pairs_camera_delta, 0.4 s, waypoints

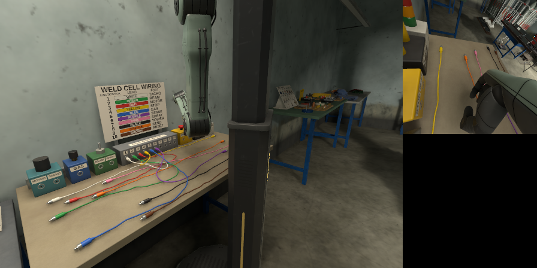R -56 24 1188, -26 89 37, 96 21 17, 12, tips 23 34 128, 24 78 130, 8 52 89, -13 48 80. Base. Camera 458, -3 -95 -30

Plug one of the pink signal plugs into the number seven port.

position x=+102 y=-13 z=+39 rotation rx=+0.4 ry=+26.0 rz=-0.4 grip=+1 thumb thumb_x=+0 thumb_y=+0 thumb_z=+0 index index_x=+0 index_y=+0 index_z=+0 middle middle_x=+0 middle_y=+1 middle_z=+0 ring ring_x=+0 ring_y=+0 ring_z=+0 | base forward=+0 left=+0 turn_left=+0.0
